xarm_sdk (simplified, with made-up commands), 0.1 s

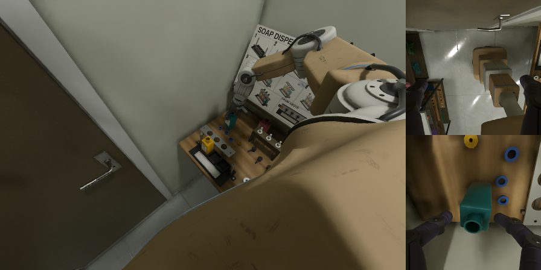R 392 -545 972, 18 -17 -97, 16 98 -15, 58, tips 0 -38 146, 0 37 146. L 394 228 1414, 0 0 -100, 0 -100 0, 126, tips 0 75 146, 0 -74 147. Base. Head -40 55. Camera 71 -49 1585, 44 -37 -82, -64 -77 0
right.set_servo_cartesian([392.0, -544.6, 972.0, -171.4, 11.7, 172.6])
right.set_gripper_position(391)
right.move_thumb(0.0, -37.7, 145.7)
right.move_index(0.0, 37.0, 146.1)
left.set_servo_cartesian([393.6, 227.7, 1414.2, -180.0, 0.1, 0.0])
left.set_gripper_position(850)
left.move_thumb(0.0, 74.6, 146.0)
left.move_index(0.0, -74.0, 146.6)
base.move(0.0, 0.0, 0.0)
head.move(-40.0, 54.9)

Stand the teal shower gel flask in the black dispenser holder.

right.set_servo_cartesian([393.9, -544.9, 966.0, -171.8, 11.7, 172.5])
right.set_gripper_position(393)
right.move_index(0.0, 37.6, 145.8)
left.set_servo_cartesian([393.5, 227.8, 1414.1, -180.0, 0.2, 0.0])
base.move(0.1, 0.0, 0.0)
